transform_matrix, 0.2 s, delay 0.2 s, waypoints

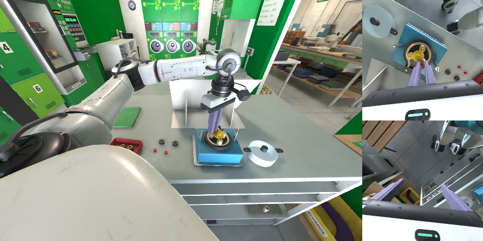R 395 -333 1139, 0 0 -100, 0 100 0, 128. L 473 250 979, 1 0 -100, -99 12 -1, 13. Base. Head 48 39. Camera 126 63 1323, 52 58 -63, 74 -67 0
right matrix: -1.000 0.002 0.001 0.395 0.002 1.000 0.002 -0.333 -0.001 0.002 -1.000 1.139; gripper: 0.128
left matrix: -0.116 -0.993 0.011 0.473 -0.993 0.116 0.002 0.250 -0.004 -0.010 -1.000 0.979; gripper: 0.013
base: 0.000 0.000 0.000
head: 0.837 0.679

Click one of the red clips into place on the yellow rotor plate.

right matrix: -1.000 0.002 -0.001 0.397 0.002 1.000 0.002 -0.333 0.001 0.002 -1.000 1.138
left matrix: -0.118 -0.993 0.003 0.472 -0.993 0.118 0.001 0.250 -0.001 -0.003 -1.000 0.979; gripper: 0.026
